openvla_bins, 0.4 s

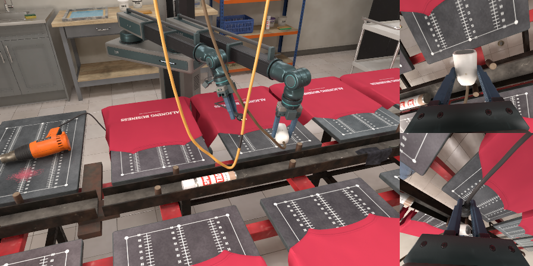R 141 -74 1214, 33 88 34, 54 -47 70, 18. L 310 5 1117, -4 77 64, 100 2 4, 49. Camera 741, -2 -83 -55

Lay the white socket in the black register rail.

128 128 128 128 128 128 0 139 134 120 124 177 161 124
